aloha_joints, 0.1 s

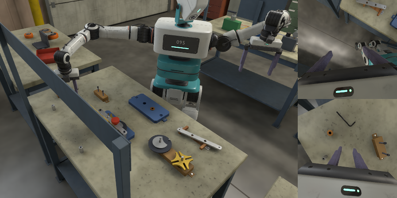R joints 105 74 -113 72 93 -92 -27, 407 -589 71, -16 -6 -99, -40 92 1, 46. L joints 15 119 13 113 128 -102 27, 296 393 313, 0 0 -100, 0 -100 0, 128. Torso joints 374. Base. Camera 1364 60 862, -78 -15 -61, -21 98 3
[0.257, 2.085, 0.223, 1.967, 2.241, -1.788, 0.463, 1.00, 1.839, 1.291, -1.973, 1.249, 1.615, -1.614, -0.472, 0.36, 0.374, 0.000, 0.000, 0.000]

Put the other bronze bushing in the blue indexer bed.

[0.255, 2.086, 0.223, 1.966, 2.240, -1.787, 0.463, 1.00, 1.792, 1.261, -1.957, 1.023, 1.614, -1.616, -0.597, 0.36, 0.374, 0.000, 0.000, 0.000]
